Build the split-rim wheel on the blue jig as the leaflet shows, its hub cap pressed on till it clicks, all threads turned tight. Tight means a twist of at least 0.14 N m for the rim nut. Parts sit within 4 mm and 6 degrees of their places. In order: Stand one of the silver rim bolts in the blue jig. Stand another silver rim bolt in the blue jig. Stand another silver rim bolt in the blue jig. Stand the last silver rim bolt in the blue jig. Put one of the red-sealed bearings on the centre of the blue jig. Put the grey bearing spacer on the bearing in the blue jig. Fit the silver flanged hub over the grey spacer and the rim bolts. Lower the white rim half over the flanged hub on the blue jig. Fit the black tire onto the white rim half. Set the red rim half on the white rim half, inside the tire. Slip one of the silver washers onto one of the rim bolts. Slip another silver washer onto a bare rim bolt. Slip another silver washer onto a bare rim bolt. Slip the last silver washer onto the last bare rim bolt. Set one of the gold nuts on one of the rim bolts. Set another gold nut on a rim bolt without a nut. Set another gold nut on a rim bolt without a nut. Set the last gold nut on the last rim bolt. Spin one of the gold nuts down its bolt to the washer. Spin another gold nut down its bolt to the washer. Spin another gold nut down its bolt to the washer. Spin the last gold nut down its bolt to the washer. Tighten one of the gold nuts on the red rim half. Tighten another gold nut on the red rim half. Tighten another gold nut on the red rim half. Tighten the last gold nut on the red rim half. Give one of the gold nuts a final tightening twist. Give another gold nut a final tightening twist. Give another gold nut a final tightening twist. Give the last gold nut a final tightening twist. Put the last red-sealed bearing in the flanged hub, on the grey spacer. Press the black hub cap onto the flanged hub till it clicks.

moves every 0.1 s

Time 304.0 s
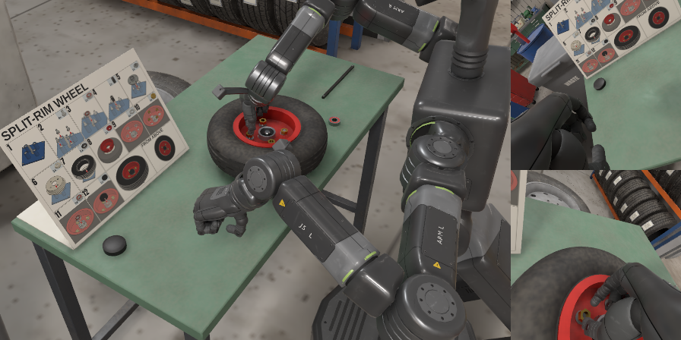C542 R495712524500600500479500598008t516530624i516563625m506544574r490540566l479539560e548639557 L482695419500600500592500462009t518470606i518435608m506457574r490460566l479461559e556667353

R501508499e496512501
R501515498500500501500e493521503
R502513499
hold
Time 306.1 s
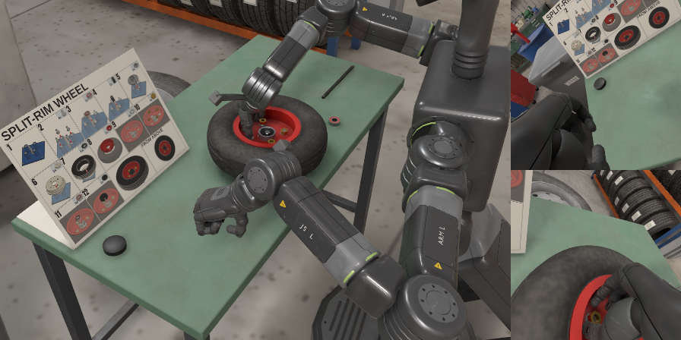C542 R492716523499600500478500598010t515528625i515563625m506544574r490540566l479539560e546652560 L482695419500600500592501462009t518470606i518435608m506457574r490460566l479461559e556666353

R509500488t502505499
R513499496t499500500
R515499502
R515499504t499498500i500495499e503494506
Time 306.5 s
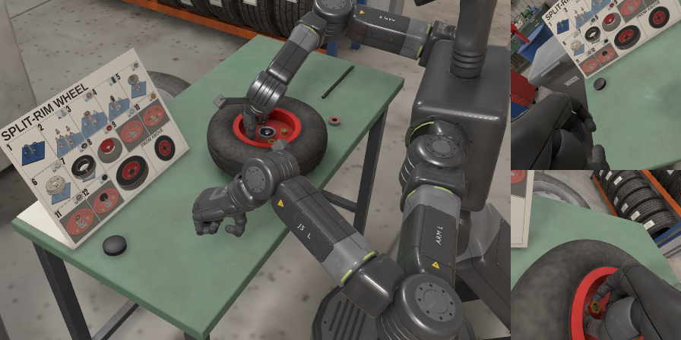C542 R495716521499600500479499598009t516532624i515568626m506544574r490540566l479539560e545654560 L482696419500600500592500462009t518470606i518435608m506457574r490460566l479461559e556666353

R509499511i500493499e504488506
R500499518i500493499e505490509
R493500515t500499500i500497499e502496504
R489499506i500501500
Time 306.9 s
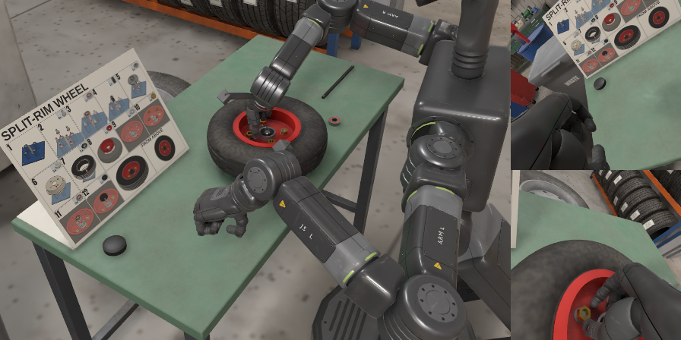C542 R496717526499600500478500598009t513528625i515561625m506544574r490540566l479539560e547651564 L482695419500600500592500462009t518470606i518435608m506457574r490460566l479461559e556667353

R487499499
R487500495t505505500
R493500489t507507499e494508487
R501500484t506509499e494512488
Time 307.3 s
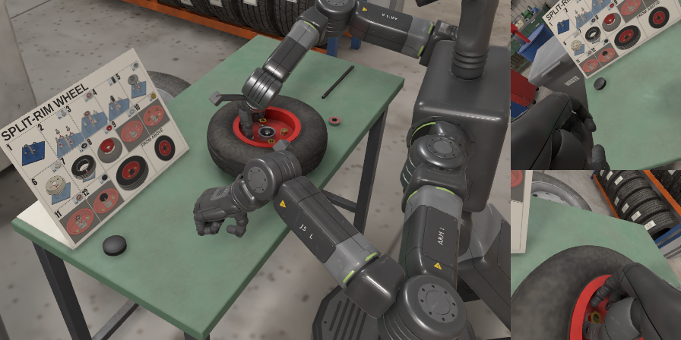C542 R492717523499600500478500598010t515528625i516563625m506544574r490540566l479539560e546652560 L482695419500600500592501462009t518470606i518435608m506457574r490460566l479461559e556667353

R508499488t502504499e497509495
R512499496t499500500e500504502
R515499502e502499506
R516499504t499498500i500495499e503493506
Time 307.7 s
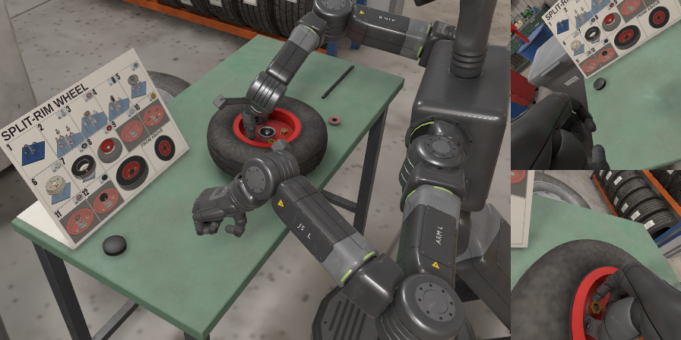C542 R495717521499600500479499598009t516532624i515568626m506544574r490540566l479539560e545654560 L482696419500600500592500462009t518470606i518435608m506457574r490460566l479461559e556666353

R509499511i499493499e505488508
R500500518i500493499e505491509
R493499515i500497499
R490499506i500501500
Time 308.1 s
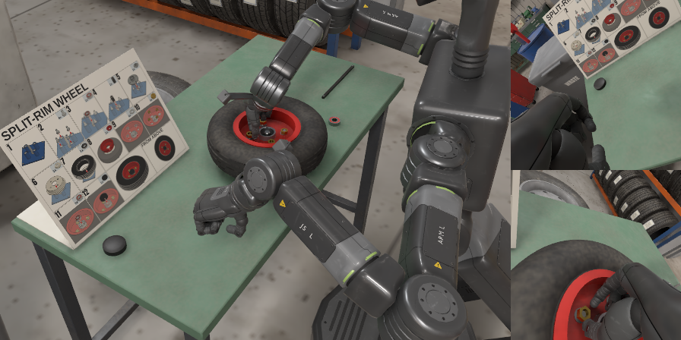C542 R496717526499600500478500598010t514528624i515561625m506544574r490540566l479539560e547651564 L482695419499600500592501462009t518470606i518435608m506457574r490460566l479461559e556666353

R487500499
R487500496t505505500
R493500489t507507500e494508487
R501499484t506509499e494509487
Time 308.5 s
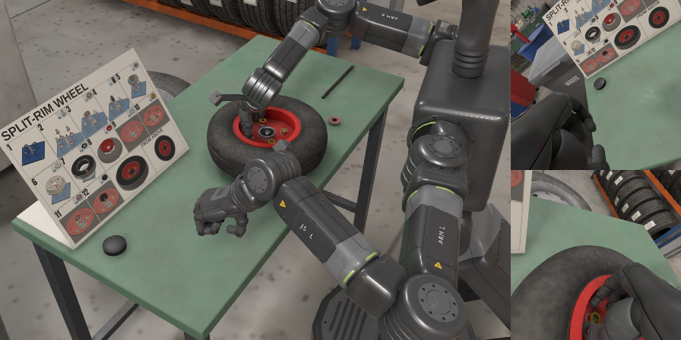C542 R492717524499600500478500598012t513526625i515562625m506544574r490540566l479539560e546652560 L482695419500600500592501462009t518470606i518435608m506457574r490460566l479461559e556666353

R508499488t502505499e497504493
R512499496t499500500e500497499
R515500502e502495504
R516500504t499498501i500495499e503494506
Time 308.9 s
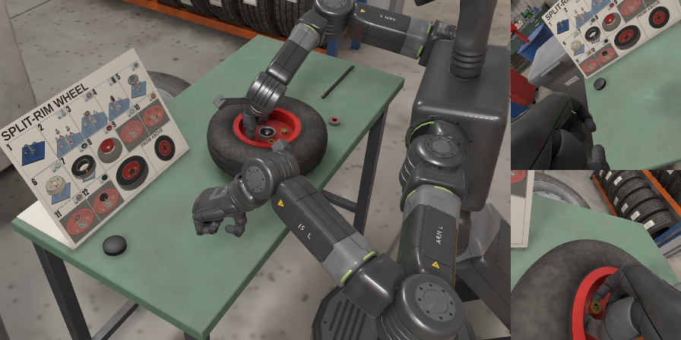C542 R495717521499600500479499598009t516532624i515568626m506544574r490540566l479539560e545652560 L482696419500600500592500462009t518470606i518435608m506457574r490460566l479461559e556666353

R509499511i500493498e505489508
R500499518t499499500i500493498e505491509
R493499514
R489499506i500501501
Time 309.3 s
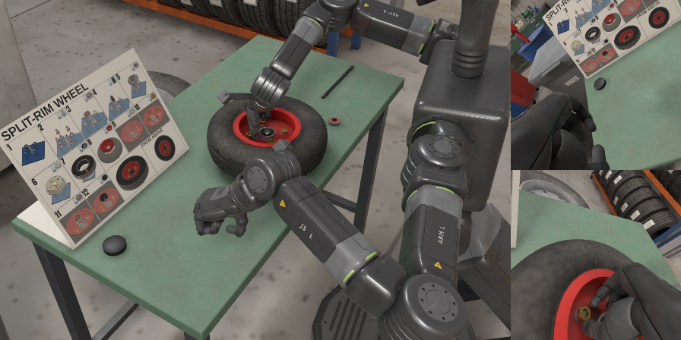C542 R497717526499600500478500598008t514529625i515561625m506544574r490540566l479539560e547649563 L482695419500600500592501462009t518470606i518435608m506457574r490460566l479461559e556666353

R487499500
R488499496t506505499e495509491
R493500489t508508499e494514490
R500500484t507509499e493511486
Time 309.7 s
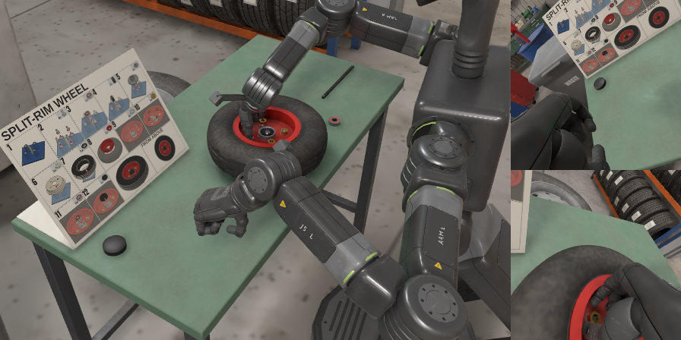C542 R492717523499600500478500598010t515528625i515563626m506544574r490540566l479539560e546652560 L482696419500600500592500462009t518470606i518435608m506457574r490460566l479461559e556666353

R508499488
R513499496t499500500
R515499501t499497500
R515500504t498497500e503492505
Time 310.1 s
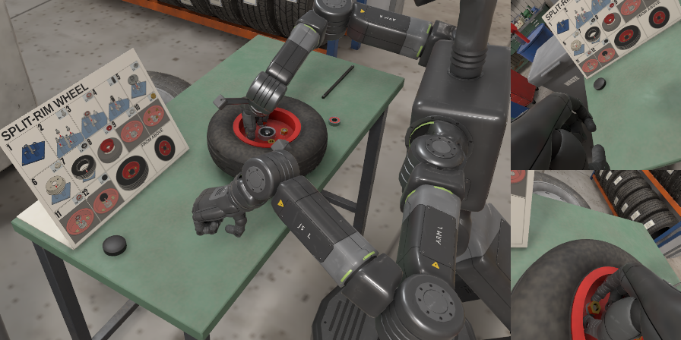C542 R495717521499600500479499598009t516532624i515568627m506544574r490540566l479539560e545653560 L482696419500600500592500462009t518470606i518435608m506457574r490460566l479461559e556666353

R509500512i500493498e505487507
R501499518i500493498
R493499514i500497499
R489500506i500501500
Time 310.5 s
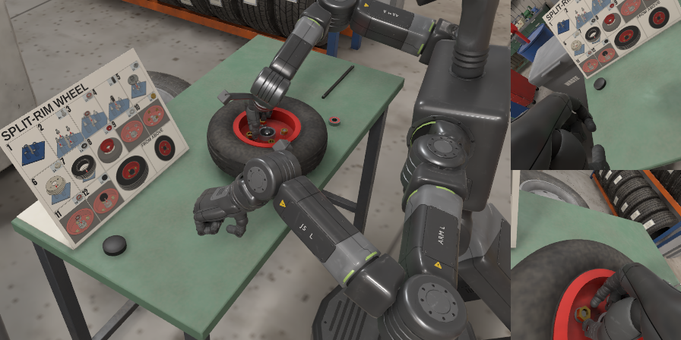C542 R496717526499600500478500598010t513528624i515561625m506544574r490540566l479539560e547649563 L482695419499600500592501462009t518470606i518435608m506457574r490460566l479461559e556666353

R487499499t502503500
R487499497t505505500
R491500499t507507500
Rt506509499
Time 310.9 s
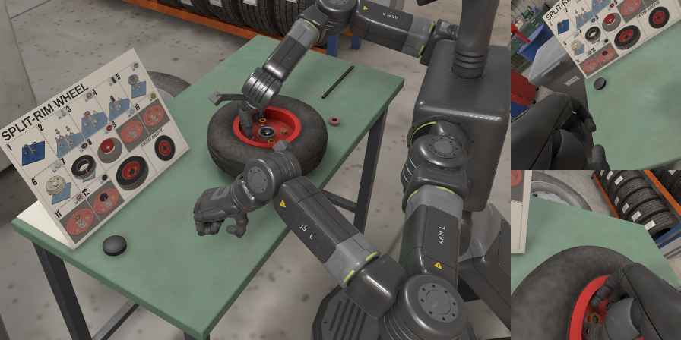C542 R492717525499600500478500598013t513525625i516563625m506544574r490540566l479539560e546650560 L482695418500600500592501462009t518470606i518435608m506457574r490460566l479461559e556666353

Rt504508499
Rt503508499i500501501
Rt501507498
R499500501
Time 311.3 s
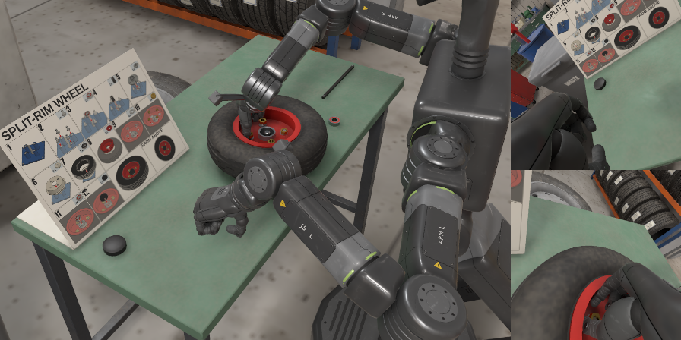C542 R492717525499600500479500598008t518530625i515563626m506544574r490540566l479539560e546650560 L482695419500600500592501462009t518470606i518435608m506457574r490460566l479461559e556666353

R501500492t499506498i500501500e497506494
R504499485t498505499e495511491
R509499487t498501500e496510494
R512499496t498496501
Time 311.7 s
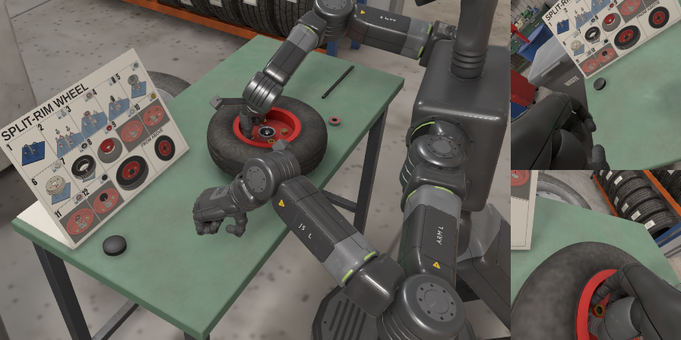C542 R493717521499600500479499598005t517536623i515567626m506544574r490540566l479539560e545653558 L482696419500600500592500462009t518470606i518435608m506457574r490460566l479461559e556666353

R515500502t498495501i500496499
R515500505i500493499e503493506
R509499512i500492498
R500499518t500499500i500492498
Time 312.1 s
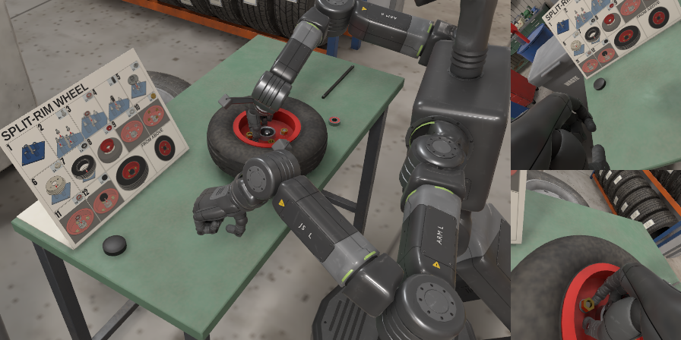C542 R497717522499600500478500598009t515531624i515566626m506544574r490540566l479539560e546651562 L482695419500600500592500462009t518470606i518435608m506457574r490460566l479461559e556667353

R493499514i500497499
R490499505i500501501
R487500499i500502501
R487500496t505505499i500502500
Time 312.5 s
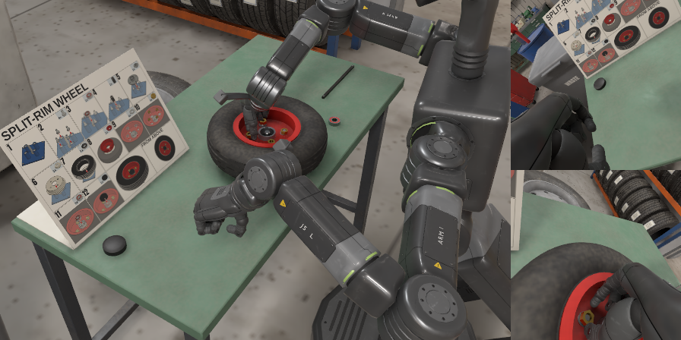C542 R494717526500600500478500598013t510525625i516562626m506544574r490540566l479539560e546652562 L482695419499600500592501462009t518470606i518435608m506457574r490460566l479461559e556667353

R493500489t507507499e494509487
R501500484t507509499e494512488
R508499488t503505499e496509493
R513499496t499500500
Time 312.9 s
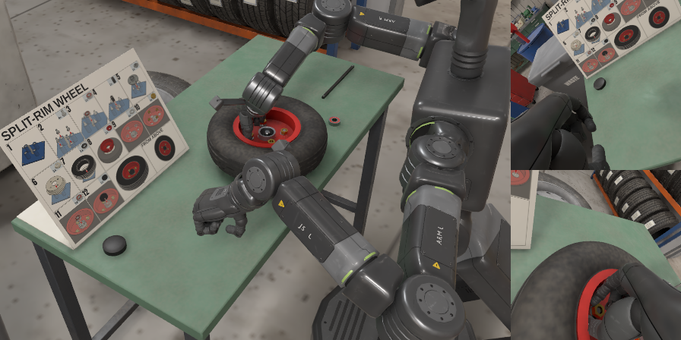C542 R493717521499600500479500598006t517533624i516565625m506544574r490540566l479539560e545655559 L482696419500600500592500462009t518470606i518435608m506457574r490460566l479461559e556667353

R515499501
R515500505t498498501i499495500e503493506
R509499512i499492499e505487508
R501499517t500499500i500493499e505490509
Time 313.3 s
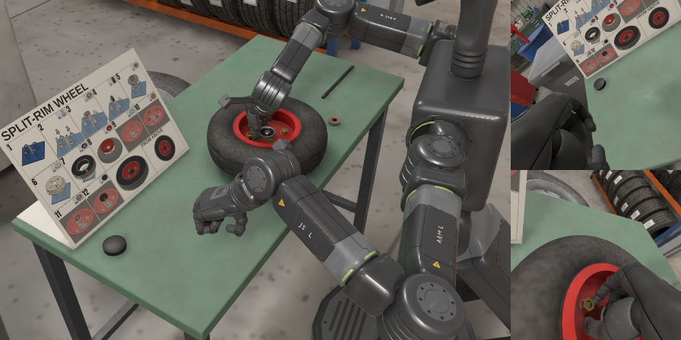C542 R497717522499600500478500598009t515531624i515566626m506544574r490540566l479539560e546652562 L482695419500600500592500461009t518470606i518435608m506457574r490460566l478461559e556666353

R493499514i500497499
R489499506i500501500
R487499500
R487500496t505505499
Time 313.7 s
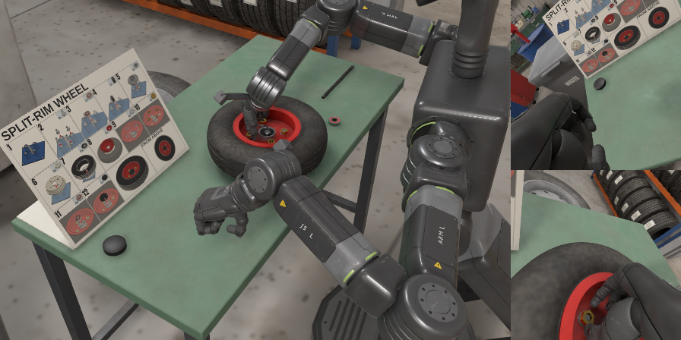C542 R494717526500600500478500598013t510525625i515562625m506544574r490540566l479539560e547652562 L482695419499600500592501462009t518470606i518435608m506457574r490460566l478461559e556667353

R492500489t507507499e494509487
R501500483t506509499e494513488
R509499488e497509495
R513499496t499500500
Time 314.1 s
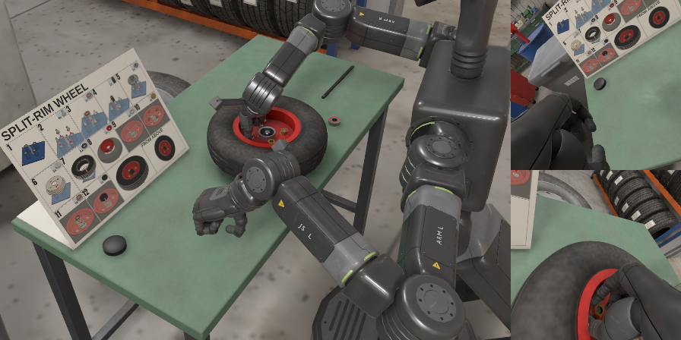C542 R493717521499600500479500598006t517533624i516565626m506544574r490540566l479539560e545655559 L482696419500600500592500462009t518470606i518435608m506457574r490460566l478461559e556667353

R515499502
R515500504t498497501e503493506
R509500511i500493498e505488508
R501499517i500493498e505490509
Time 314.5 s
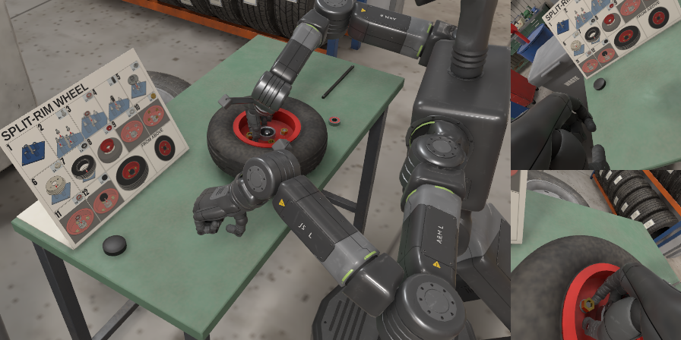C542 R497717522499600500478500598009t515531624i515566626m506544574r490540566l479539560e546653562 L482695419500600500592500461009t518470606i518435608m506457574r490460566l478461559e556666353

R493499515i500496499e502496504
R489499506i500500501
R487499500t502503499i500502501
R488499496t505505499
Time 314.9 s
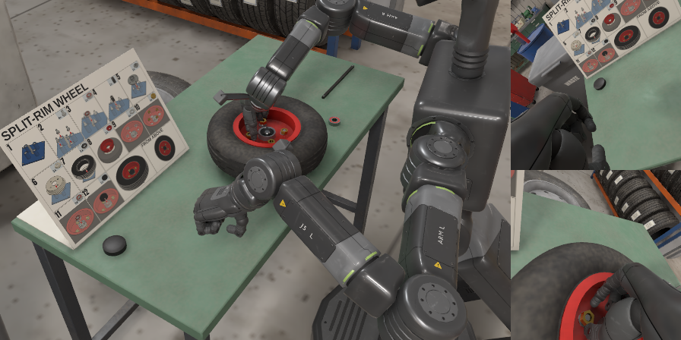C542 R494717526500600500478500598013t510525625i515562626m506544574r490540566l479539560e546652562 L482695419499600500592501462009t518470606i518435608m506457574r490460566l478461559e556667353

R493500489t507507499e494508487
R500500483t507509499e494514488
R508499488t503505499
R513499496t499500500
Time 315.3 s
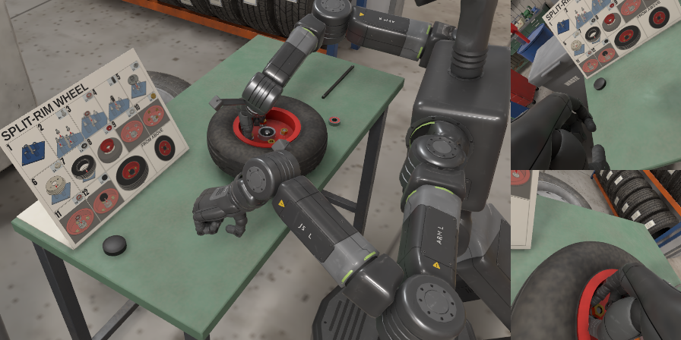C542 R493717521499600500479500598006t516533624i516564626m506544574r490540566l479539560e545655559 L482695419500600500592500462009t518470606i518435608m506457574r490460566l478461559e556666353

R515499502
R515499504i499495499e503493506
R509500512t499498500i499493498e505489509
R501499518i500493498e505490509
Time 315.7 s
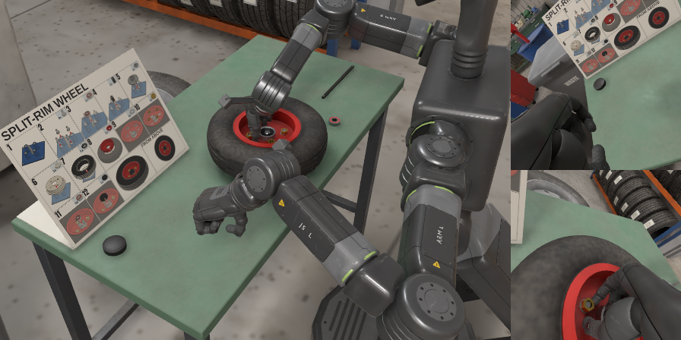C542 R497717522499600500478500598008t515531624i515566626m506544574r490540566l479539560e546653562 L482695419500600500592500461009t518470606i518435608m506457574r490460566l479461559e556666353

R493499515t500499500
R489499505i500501500
R487500499t502503500
R487499496t506505500
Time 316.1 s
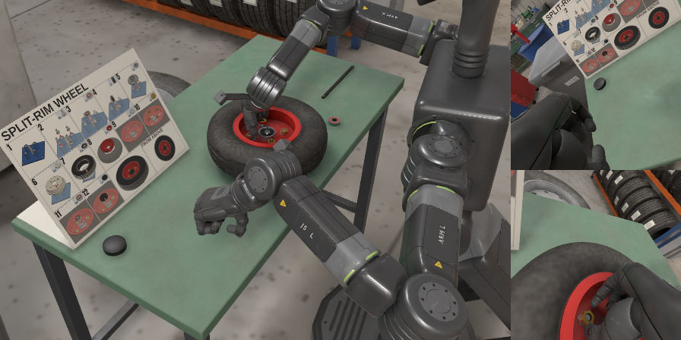C542 R494717526500600500478500598013t510525625i515562625m506544574r490540566l479539560e546652562 L482695419499600500592501462009t518470606i518435608m506457574r490460566l479461559e556666353

R493500489t507508499e494508487
R501500484t506509499e494512488
R509500488t502504499e497509495
R513498496t499500500e500504502
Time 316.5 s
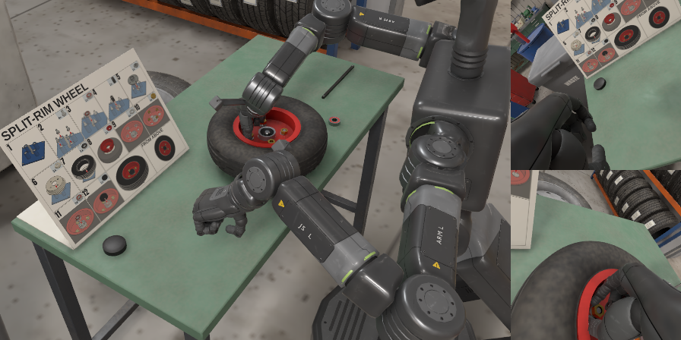C542 R493717521499600500479500598006t517533624i516565625m506544574r490540566l479539560e545655559 L482696419500600500592500462009t518470606i518435608m506457574r490460566l479461559e556666353

R515499501t499498500e502497505
R515499504t499498500i500495499e503493506
R509499512i500492499e505489509
R500499518t499499500i500492499e505492510
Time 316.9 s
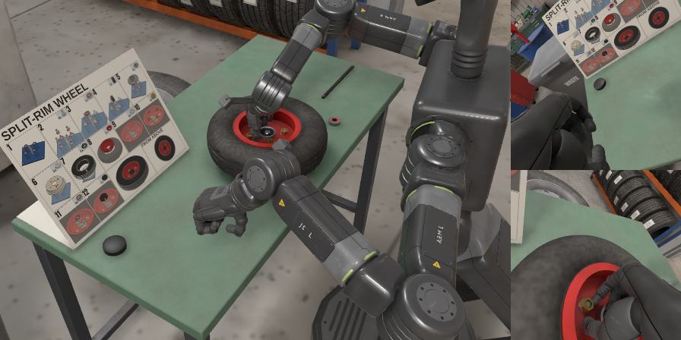C542 R498717523499600500478500598008t516531624i515565625m506544574r490540566l479539560e546653562 L482695419500600500592500461009t518470606i518435608m506457574r490460566l479461559e556666353

R493499515i500496500e502496504
R489499505i500501500
R487499499
R487500498t506505500
